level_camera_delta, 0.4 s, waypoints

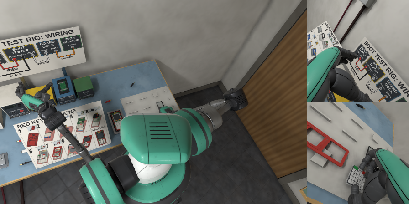R 209 1319 653, 1 100 -1, -37 1 93, 24, tips 16 20 107, 17 73 108, 6 43 71, -10 40 63, -20 39 57. L -406 866 556, -12 27 96, 99 4 11, 96, tips 15 12 123, 21 -106 124, 4 -106 125, -13 -107 122, -28 -104 102. Base. Camera 1326, 10 86 50, 99 -11 0

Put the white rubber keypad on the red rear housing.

R500497500500500500485t500507498i501493498m500500496r500500496l500500497 B500500500
